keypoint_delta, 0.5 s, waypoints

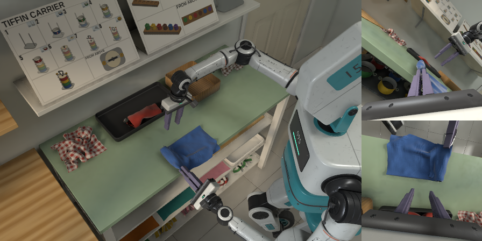R -34 1050 937, -15 99 1, -75 -11 -65, 50. L 17 1134 750, -61 -2 79, 52 -77 38, 5. Base. Camera 1942, 0 74 67, 100 0 0

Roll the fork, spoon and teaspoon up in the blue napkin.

R500500500 L503498502501511502498492499
